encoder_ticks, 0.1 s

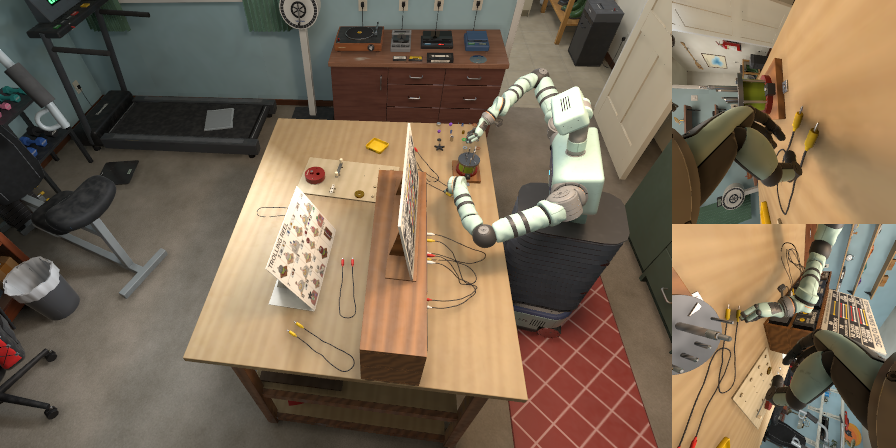R joints 89 94 -66 136 86 -39 -15, 498 -160 216, 71 -2 -70, 2 100 0, 10, tips 15 23 91, 14 55 92, 6 36 62. L joints 71 45 -60 102 97 -51 -52, 535 0 36, 52 -26 -82, 44 90 0, 10, tips 15 -23 90, 15 -56 91, 5 -36 62. Torso joints 171. Base. Camera 536 1454 1413, 25 -61 -76, -95 -31 -6
3063,3121,1303,3598,3024,1608,1875,10,15,23,91,14,55,92,6,36,62,2855,2562,1360,3207,3147,1466,1452,10,15,-23,90,15,-56,91,5,-36,62,171,0,0,2048

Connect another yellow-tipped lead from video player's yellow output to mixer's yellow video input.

3063,3121,1303,3598,3024,1607,1876,10,14,23,91,14,55,92,6,36,62,2847,2559,1359,3201,3154,1464,1428,10,14,-23,90,14,-56,91,5,-36,61,171,0,0,2048
